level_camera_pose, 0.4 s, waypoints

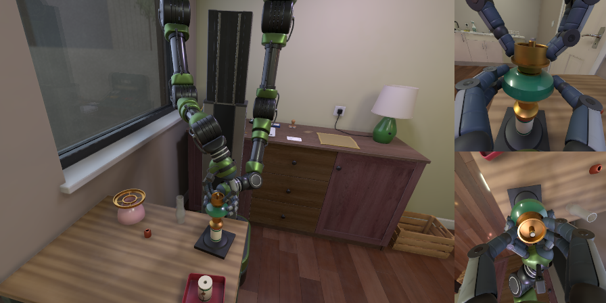R -2 450 630, -7 100 4, -91 -8 40, 35, tips 0 -25 144, 12 27 146, -12 27 146. L -6 500 635, -33 0 -94, -94 0 33, 68, tips 0 42 145, 12 -41 146, -12 -45 147. Base. Camera 1420, 2 41 91, 100 -6 0
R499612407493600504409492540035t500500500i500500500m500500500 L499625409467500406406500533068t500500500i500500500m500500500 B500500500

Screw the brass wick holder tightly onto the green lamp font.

R499612407496600505447494584020t500535482i500470488m500468487 L499625409467500405405500533053t500458486i500533492m500538491
